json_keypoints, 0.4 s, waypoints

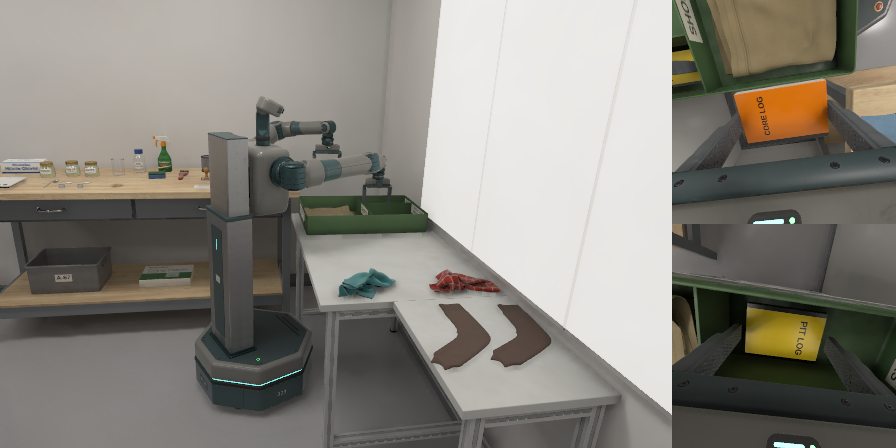R 759 4 828, 0 0 -100, 90 -43 0, 128. L 552 204 997, 0 0 -100, -90 43 0, 124. Base. Camera -902 -1870 1536, 57 76 -31, 81 -58 4
{"right": {"points": [759.3, 3.9, 947.8, 692.4, 35.2, 827.8, 826.2, -28.0, 827.9]}, "left": {"points": [552.2, 203.9, 1117.2, 487.0, 234.8, 997.2, 617.4, 173.2, 997.2]}, "base": [0.0, 0.0, 0.000]}

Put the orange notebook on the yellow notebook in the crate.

{"right": {"points": [753.3, -3.4, 1046.8, 686.2, 28.0, 926.8, 820.0, -35.3, 926.8]}, "left": {"points": [552.0, 203.9, 1117.7, 492.4, 232.2, 997.7, 611.8, 175.8, 997.7]}, "base": [0.1, 0.1, 0.000]}
